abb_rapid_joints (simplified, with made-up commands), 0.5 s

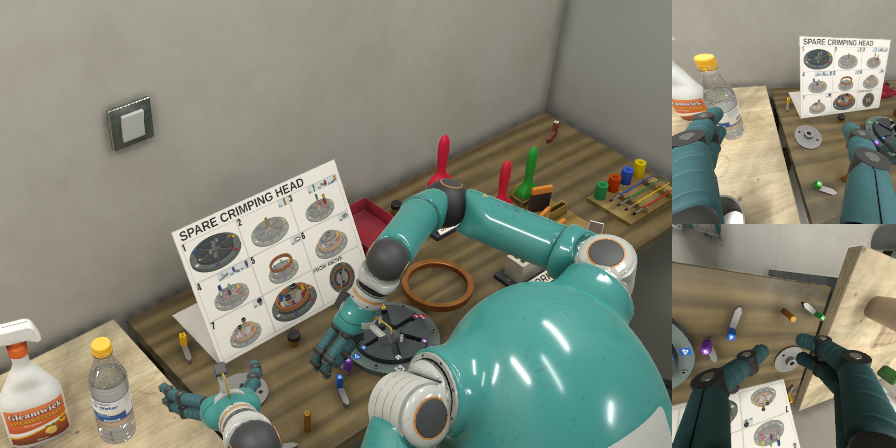R joints 120 12 -60 109 77 -87 18, 294 222 936, 10 41 -91, -25 89 37, 30, tips 0 -26 146, 12 21 147, -12 21 147. L joints 0 42 90 140 -77 84 -93, 308 450 1027, 90 -21 -39, -22 -97 3, 126, tips 0 75 145, 12 -74 147, -12 -74 147. Torso joints 364. Base. Camera -616 921 2172, 62 -48 -63, -60 -80 2
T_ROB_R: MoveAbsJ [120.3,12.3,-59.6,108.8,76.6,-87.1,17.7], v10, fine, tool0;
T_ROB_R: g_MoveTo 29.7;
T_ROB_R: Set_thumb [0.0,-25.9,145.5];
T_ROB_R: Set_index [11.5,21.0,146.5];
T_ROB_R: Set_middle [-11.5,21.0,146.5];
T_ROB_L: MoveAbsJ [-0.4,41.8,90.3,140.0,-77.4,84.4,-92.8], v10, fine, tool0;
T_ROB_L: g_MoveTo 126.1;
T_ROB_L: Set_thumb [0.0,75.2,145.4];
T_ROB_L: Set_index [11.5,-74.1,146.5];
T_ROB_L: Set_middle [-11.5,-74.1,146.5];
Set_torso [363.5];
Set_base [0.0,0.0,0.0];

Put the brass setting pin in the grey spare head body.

T_ROB_R: MoveAbsJ [122.7,1.6,-67.2,94.0,74.0,-84.3,1.6], v200, fine, tool0;
T_ROB_R: g_MoveTo 26.1;
T_ROB_R: Set_thumb [0.0,-22.2,145.1];
T_ROB_R: Set_index [11.5,21.4,146.2];
T_ROB_R: Set_middle [-11.5,21.4,146.2];
T_ROB_L: MoveAbsJ [-0.4,41.8,90.3,140.0,-77.3,84.4,-92.9], v10, fine, tool0;
Set_base [0.1,0.0,0.0];
